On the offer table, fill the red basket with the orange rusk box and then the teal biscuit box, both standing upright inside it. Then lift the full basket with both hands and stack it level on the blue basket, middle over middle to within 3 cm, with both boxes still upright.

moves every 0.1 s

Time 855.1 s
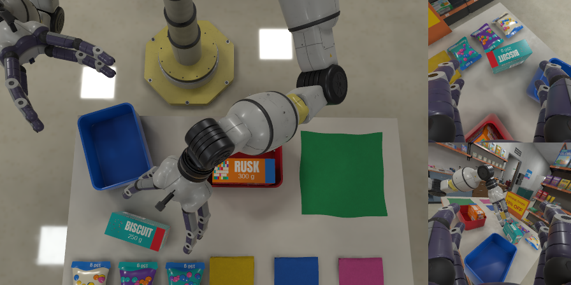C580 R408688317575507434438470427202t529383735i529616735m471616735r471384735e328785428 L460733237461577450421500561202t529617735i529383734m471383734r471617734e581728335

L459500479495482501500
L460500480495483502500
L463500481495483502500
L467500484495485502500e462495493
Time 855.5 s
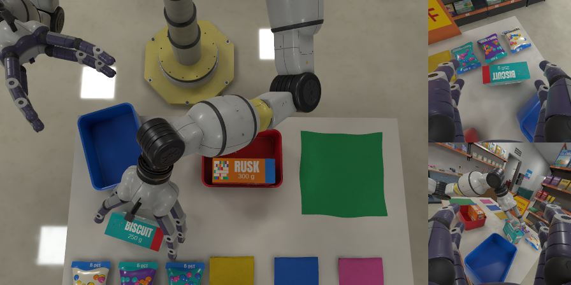C580 R408688317575507434438470427202t529383735i529616735m471616735r471384735e328785428 L443733228474574438408500539202t529617735i529383735m471383734r471617734e560727329

L473500487495489502500e476488492
L483500491496493501500e489487493
L490500494497496501500e496490495
L496501498e501497499
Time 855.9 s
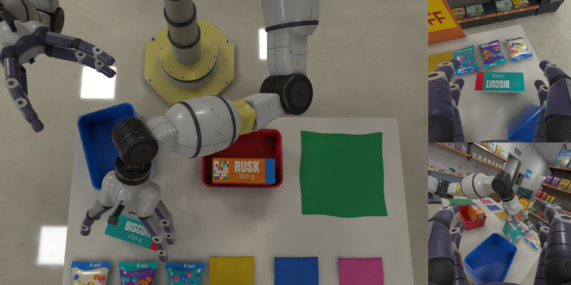C580 R408689317575507434438470427202t529383735i529616735m471616735r471384735e328785428 L437732224480571433404500529202t529617735i529383735m471383734r471617734e551721326

L500501500499500501500e503501501
hold
hold
hold
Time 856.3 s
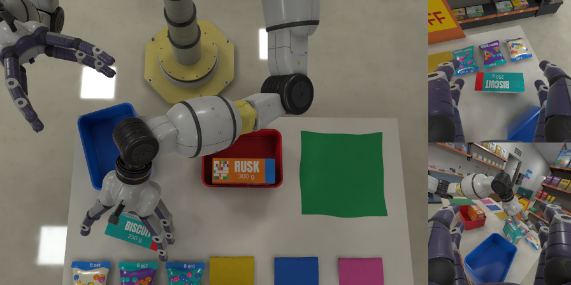C580 R408688317575507434438470427202t529383735i529616735m471616735r471384735e328785429 L437733224479571432404500529202t529617735i529383735m471383734r471617734e552721326

hold
L499504498t500495500i500505500m500505500r500495500e503497499
L498509496e505494498
L498516494i500505500m500505500r500495500e507493498
L498522493i500502501m500503501r500497501e505499500
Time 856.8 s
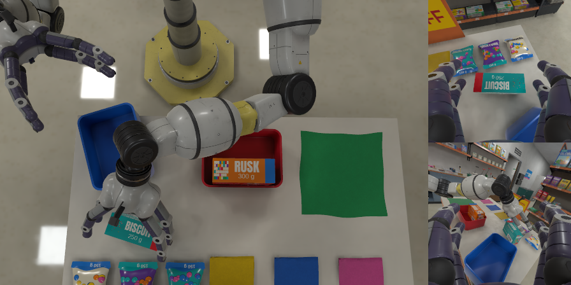C580 R408688317575507434438470427202t529383735i529616735m471616735r471384735e328785429 L436736223480571432404500529198t529612735i529388735m471389735r471611735e553719325

L498524493t500494502i500511503m500511503r500489503
L497524495t500499501i500504501m500504501r500496501
L498519497t500495501i500510502m500510502r500490502
L499515499t500502498i500494498m500494498r500506498
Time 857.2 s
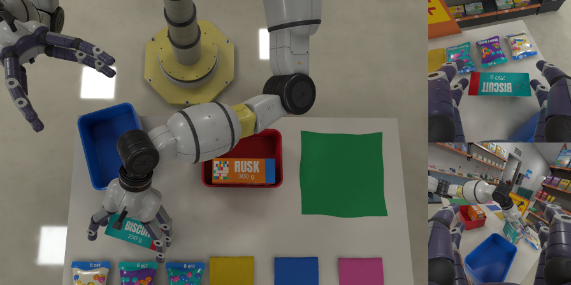C580 R408688317575507434438470427202t529383735i529616735m471616735r471384735e328785429 L435746220480571432404500529187t529609736i529396737m471396737r471604737e554722327

L500510500m500493498r500507498
L500506500r500508498
hold
hold
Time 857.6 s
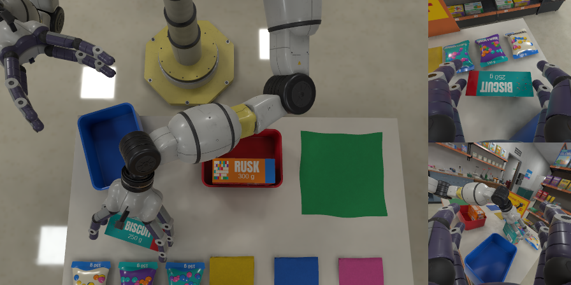C580 R408688317575507434438470427202t529383735i529616735m471616735r471384735e328785429 L435749220479571432404500529195t529610734i529390735m471390735r471611735e554723327

Lt500490501i500505500m500505500r500495500
Lt500486501i500511500m500511500r500489500
Lt500488500i500511500m500511500r500489500
Li500510499m500511499r500489499
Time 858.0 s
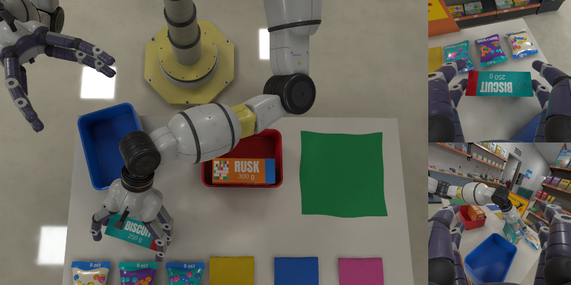C580 R408688317575507434438470427202t529383735i529616735m471616735r471384735e328785429 L435749220479571432404500529170t529597735i529401735m471399735r471602734e554723327

Lt500497500i500503500m500498500r500502500
Lt500497500i500504500
Lt500506501i500503501m500507502r500493502
Lt500500501i500513501m500518502r500481502
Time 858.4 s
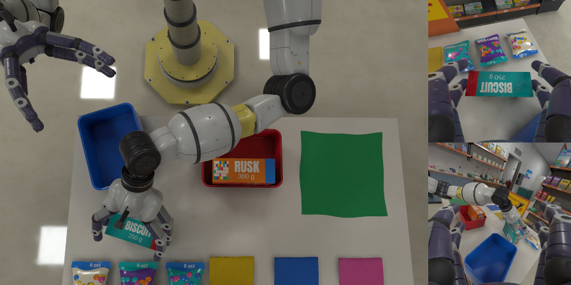C580 R408688317575507434438470427202t529383735i529616735m471616735r471384735e328785429 L435749220479571432404500529166t529598735i529406735m471399735r471601735e554723327

Lt500491502i500522502m500528502r500472502
Lt500484502i500525502m500533503r500467503
Lt500488501i500518501m500532503r500468503
Li500509500r500469503
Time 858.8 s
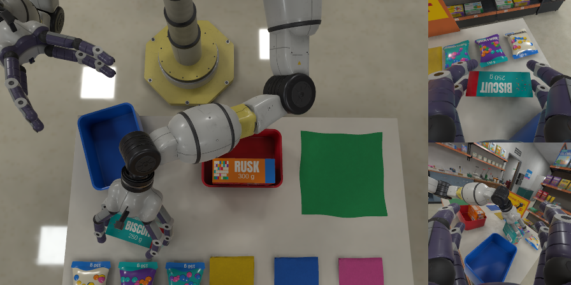C580 R408688317575507434438470427202t529383735i529616735m471616735r471384735e328785429 L435749220479571432404500529125t529583737i529432737m471402735r471598734e554723327

Lt500510497i500476497m500505500r500494500
Lt500511497m500506500
Lm500507500r500492500
Lm500509501r500490501
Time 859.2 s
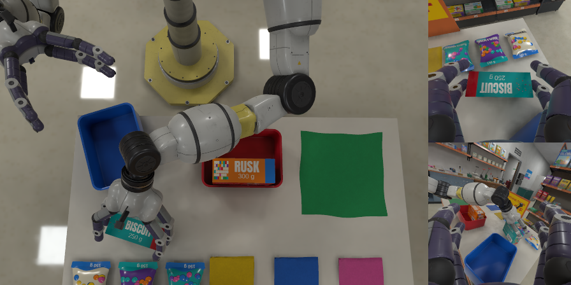C580 R408688317575507434438470427202t529383735i529616735m471616735r471384735e328785429 L435749220479571432404500529159t529593734i529408734m471400733r471600733e554723327

Lm500511501r500488501
Li500499500m500512501r500487501
Lm500514501r500486502
L500496500m500515502r500485502
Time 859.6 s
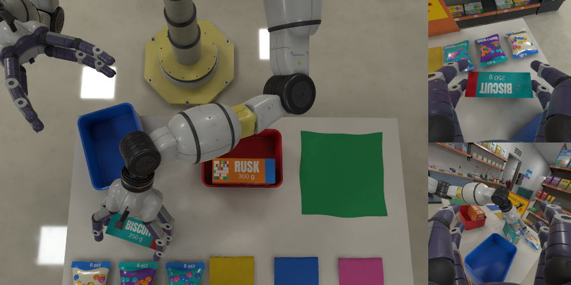C580 R408688317575507434438470427202t529383735i529616735m471616735r471384735e328785429 L435749220479571432404500529161t529593734i529407734m471400733r471599733e554723327

L501491501m500516502
L502483502m500517503r500483503
L504475504m500518503r500482503
L508466507m500520503r500481503
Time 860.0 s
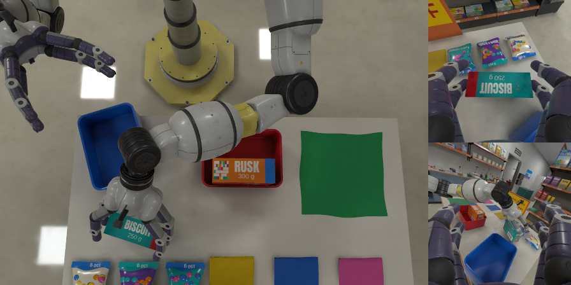C580 R408688317575507434438470427202t529383735i529616735m471616735r471384735e328785429 L436741221479570432404500529161t529593734i529407734m471401733r471599733e555720326

L512460510501499500500m500521503r500480503e505484494
L516455512501498499500m500522503r500479503e506485495
L518454514501498499500m500523503r500478503
L521458517501497499500m500523504r500477504
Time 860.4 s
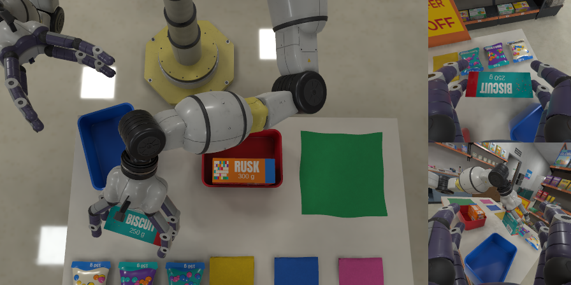C580 R408688317575507434438470427202t529383735i529616735m471616735r471384735e328785429 L443722227480570431404500527161t529593734i529407734m471402733r471599733e559714324

L525461520501497499500m500524504r500476504
L529471523501497499500m500525504r500475504e521484498
L533479526501496500500m500526503r500474503e531478499
L537489529502496499500m500527503r500473503e536485503
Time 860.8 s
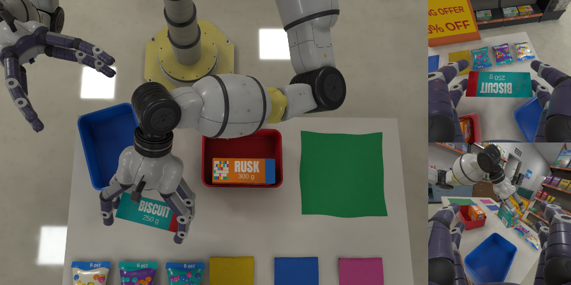C580 R408688317575507434438470427202t529383735i529616735m471616735r471384735e327785429 L456711237483569430403500522161t529593734i529407734m471402734r471598734e570707324

L541494532502496499500m500528503r500472503e541481505
L542499534502496499500m500529503r500471503e544483508
L544500534502495499500m500530502r500470503e540489510
L543501535503496499500m500531502r500469503e539483511
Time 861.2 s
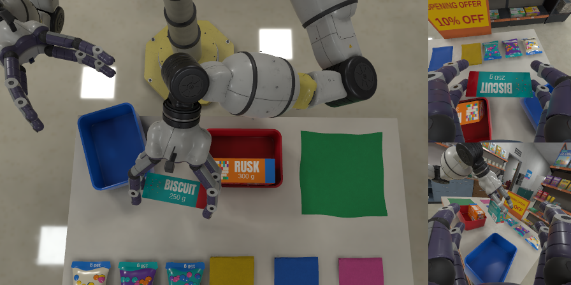C580 R408688317575507434439470427202t529383735i529616735m471616735r471384735e327785429 L474710253487569428401499517161t529593734i529407734m471402734r471598734e588703328

L543501534503495499500r500468503e540480512
L543499534503495499500m500532502r500467502
L543500535503496498500m500533502r500466502e534488515
L543501534503496498500r500465502e538478517
